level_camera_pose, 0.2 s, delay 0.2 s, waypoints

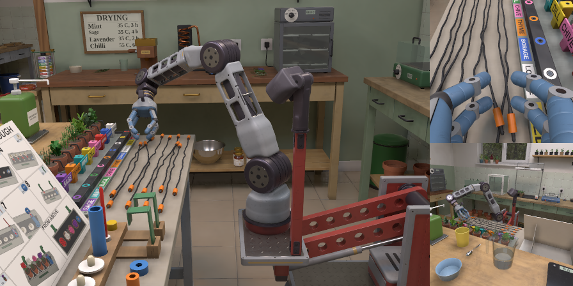R -276 437 1525, -1 65 -76, -100 -1 1, 24, tips 18 -20 147, 18 20 147, -18 20 147, -18 -20 147. Base. Camera 1295, -1 30 95, 100 2 0
R431609631499565424400499501024t500500500i500500500m500500500r500500500 B500500500

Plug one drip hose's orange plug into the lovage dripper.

R433609632501577436401490486025m500501499
